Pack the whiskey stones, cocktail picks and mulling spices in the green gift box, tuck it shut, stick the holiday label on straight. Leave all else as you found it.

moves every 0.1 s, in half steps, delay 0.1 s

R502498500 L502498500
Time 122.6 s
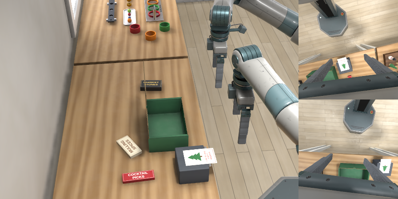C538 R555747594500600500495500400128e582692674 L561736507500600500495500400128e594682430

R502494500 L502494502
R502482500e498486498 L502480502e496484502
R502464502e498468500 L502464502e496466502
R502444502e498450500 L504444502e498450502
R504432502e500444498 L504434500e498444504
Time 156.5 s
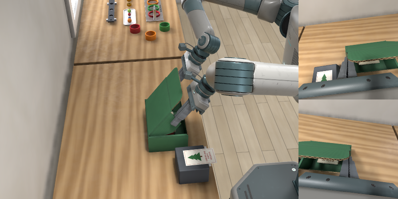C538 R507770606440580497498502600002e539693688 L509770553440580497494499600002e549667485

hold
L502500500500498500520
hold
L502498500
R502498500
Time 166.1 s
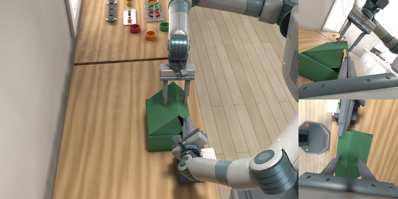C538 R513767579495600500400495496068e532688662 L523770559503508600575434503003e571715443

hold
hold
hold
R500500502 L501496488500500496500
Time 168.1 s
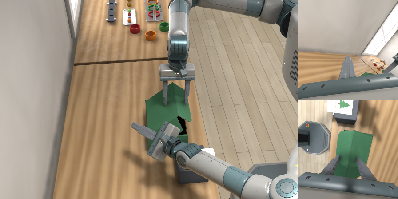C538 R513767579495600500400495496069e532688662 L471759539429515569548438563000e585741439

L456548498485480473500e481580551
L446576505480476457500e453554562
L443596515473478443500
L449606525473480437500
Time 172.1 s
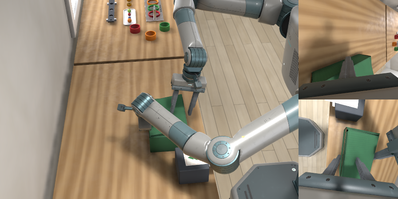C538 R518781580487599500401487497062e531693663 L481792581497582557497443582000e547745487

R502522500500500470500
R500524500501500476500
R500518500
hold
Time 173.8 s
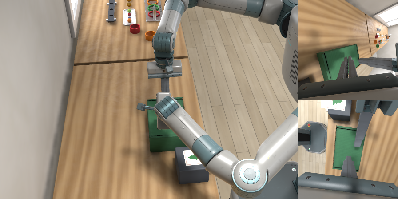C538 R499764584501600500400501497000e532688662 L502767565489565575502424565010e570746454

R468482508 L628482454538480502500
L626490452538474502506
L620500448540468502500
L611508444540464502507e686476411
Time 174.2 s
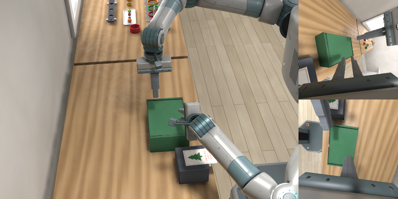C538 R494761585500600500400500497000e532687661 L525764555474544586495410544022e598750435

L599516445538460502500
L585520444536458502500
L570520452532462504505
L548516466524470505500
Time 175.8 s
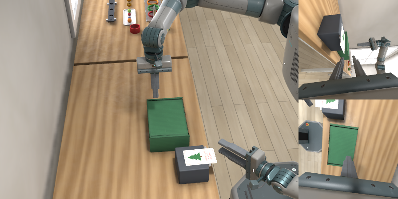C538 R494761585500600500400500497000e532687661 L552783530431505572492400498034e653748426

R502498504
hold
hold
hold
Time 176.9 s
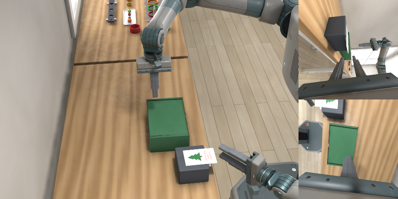C538 R493761585500600500400500497000e532687661 L552785530431505572491400499034e653748425

R502472502 L466494500498498500500
R502462502 L454494498
R502466502 L456494500
R504476502 L470496500
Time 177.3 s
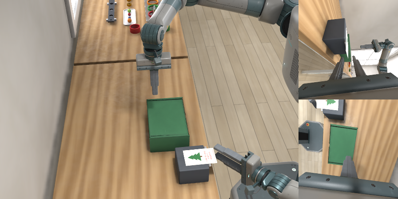C538 R493756585500600500400500497000e532685661 L546784529430505571492400499034e650750426

hold
hold
L502496502498500500466
hold
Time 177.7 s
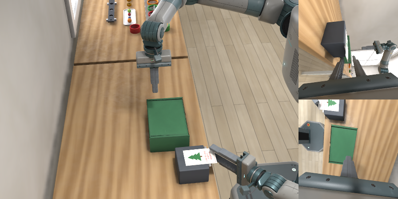C538 R493755585500600500400500497000e533684661 L544784529430506571491400499029e648751426

hold
hold
L502496502500500500500
L506480504e512500499
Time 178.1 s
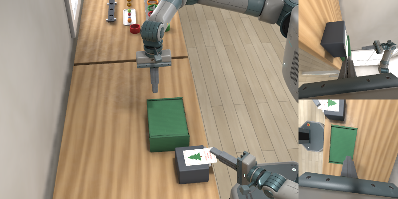C538 R493755585500600500400500497000e533684661 L544784529430506571491400500000e648751426

L510458503
L512434509
L507420518
R502498504 L478420541500500502500
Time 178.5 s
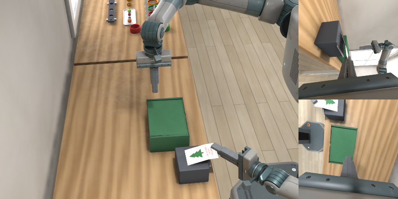C538 R494755585500600500400500497000e533684661 L545775530430506571491400500000e652750427

L449426563
L426432582500502504500e441674605
L420436590500502504500e404664615
L423440598500502504500e380638618
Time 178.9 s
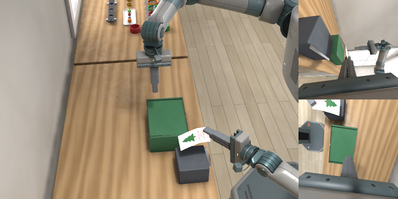C538 R493755586500600500400500497000e533684661 L532762544431505572493400500000e646776442

L431442602500502504500e372618625
L439442607e368598629
L450444613498502504500e372580633
L460454620498502504500e383568640
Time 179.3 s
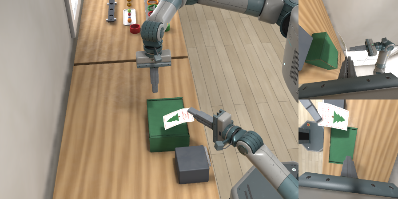C538 R493755586500600500400500497000e533684661 L522753562431503573495400500000e624795464

L468470626498502506500e405556641
L474502621500502506500e440548629
L480538611500502506500e479540605
L486578577e519528557
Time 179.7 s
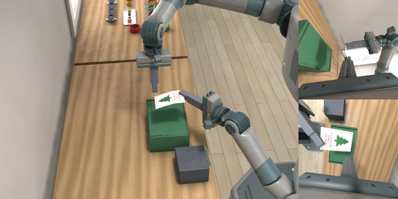C538 R493755586500600500400500497000e533684661 L517753580432501573498400500000e612804486

L492602540500500504500e543516510
L497602510e545504480
L498582496e535498470
L500548494e517494479
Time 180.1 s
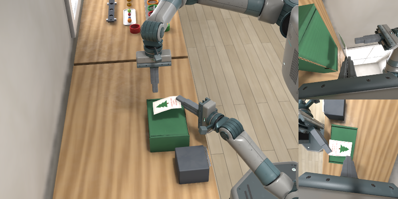C538 R493755586500600500400500497000e533684661 L516769585432500573500400500000e620806487

Le505496490
hold
hold
hold
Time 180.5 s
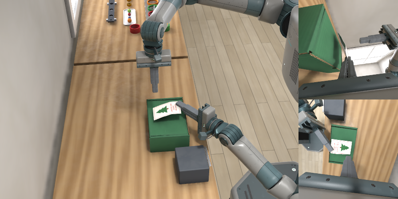C538 R493755586500600500400500497000e533684661 L515772585432500573500400500000e621806485

hold
hold
hold
L502498500
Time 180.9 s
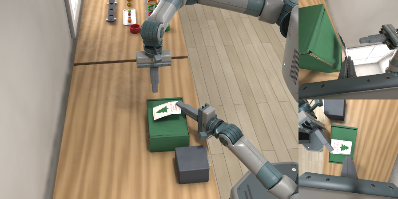C538 R493755586500600500400500497000e533684661 L515772585432500573500400500000e621806486

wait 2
R504518492 L502512500500502496500
R505540484 L502524500500502492500
R509570472500498500500 L502532500499502490500
R508590466 L502530502499500490500
R508600470 L502520502
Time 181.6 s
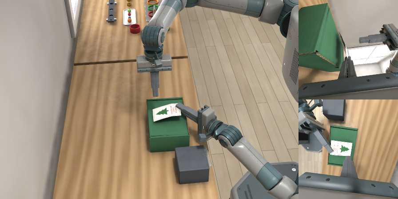C538 R494765582500600500400500496000e531690658 L515777585433504574495400500000e621806485

R507598478
R505580488
R504562496
R504544500
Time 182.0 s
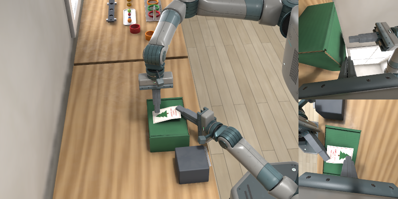C538 R495780579500600500400500496000e529699655 L515778585433505574493400500000e622806485

R502532502e498516494
R502520500
L504498502500500500512
hold
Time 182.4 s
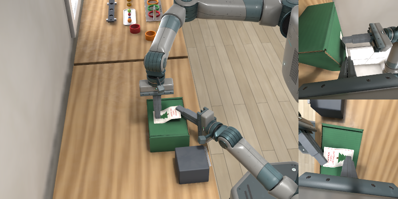C538 R495783579500600500400500496000e529700655 L515779585433505574493400500002e622806485

hold
hold
L502498500500502500500
L522498495500506500500
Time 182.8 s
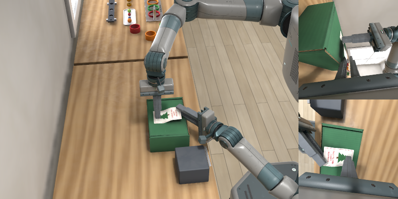C538 R495783579500600500400500496000e529700655 L516778585433505574493400500012e622806485

R502506502 L541494486500510500504
R502494502 L554484465498510498500
R510482501 L555472443496510496510e511450399
R538476502 L546458418494510496500
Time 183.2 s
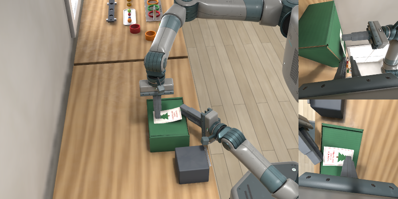C538 R495783579500600500400500496000e529699655 L522777581436506577492400501026e625802475

R568478503 L539452402494510496514
R564496505 L533452390494508496500
R540512504 L526456389494508496514e508362349
R514524503 L520458387494506496500e508336349
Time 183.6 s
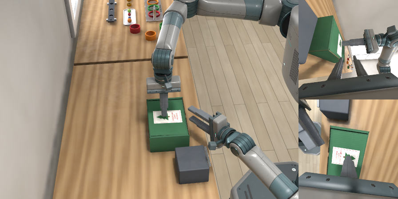C538 R504781579500600500400500496000e530697659 L529769562441511580490401506054e626784450

R502526502 L519460391494506496506e509322359
L515466407496506496500e510336389
R502506502 L512474429496504496500e506364422
R502494502 L506484460
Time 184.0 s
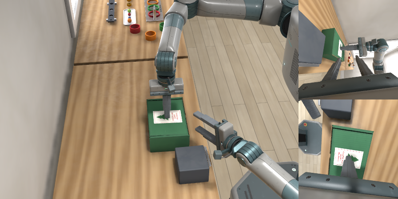C538 R504784579500600500400500496000e530699658 L532763545444515582488401509060e629756429

R508482504
R538472504
R566472505
R566492505
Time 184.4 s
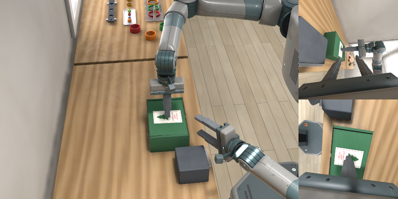C538 R509781579500600500400500496000e530696660 L532762542444515582487401510060e629751427

R540516504
R514530503
R502530502
R500518502 L500498502
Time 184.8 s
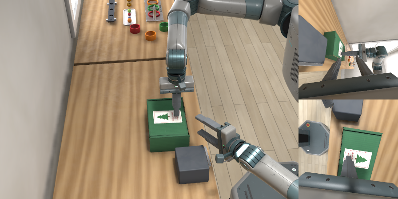C538 R514784579500600500400500496000e530698661 L532762542444515582487401510060e629751427

R502506502 L502498502
R500486502
R502462504
R502426508
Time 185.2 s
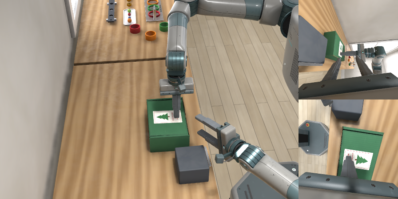C538 R514783579500600500400500496000e530697661 L532762542444515582487401510060e629751427

R503400518500500500526e511440515
R506392536e518430533
R507394554500500500534e522436549
R508406570
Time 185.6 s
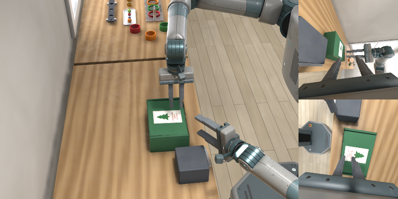C538 R514765584500600500400500496050e533686667 L532762542444515582487401510060e629750427

R510416576500500500511
R507432566
R509450552
R505470530
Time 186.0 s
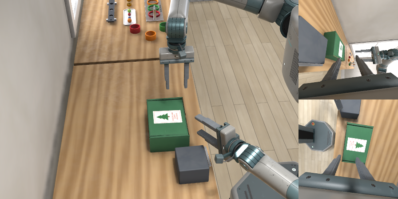C538 R515754594500600499400500496061e538680678 L532762542444515582487401510060e629751427

hold
hold
hold
hold
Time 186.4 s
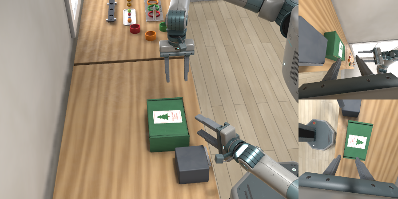C538 R516751597500600500400500496061e538679679 L532762542444515582487401510060e629751427

hold
hold
L502498504
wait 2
L504498504
hold
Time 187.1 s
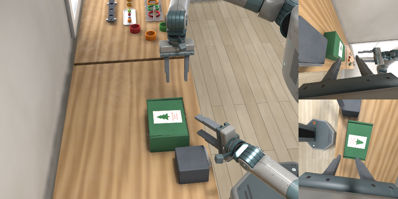C538 R516751597500600500400500496061e538679679 L532762542444515582487401510060e629751427

hold
hold
hold
hold
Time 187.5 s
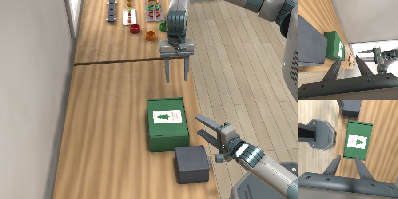C538 R516751597500600500400500496061e538679679 L532762542444515582487401510060e629751427

hold
hold
hold
hold
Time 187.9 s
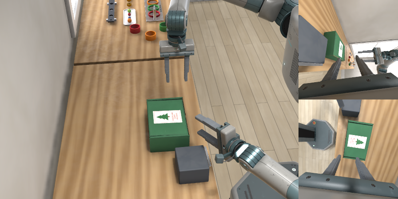C538 R516751597500600500400500496061e538679679 L532762543444515582487401510060e629751427

done
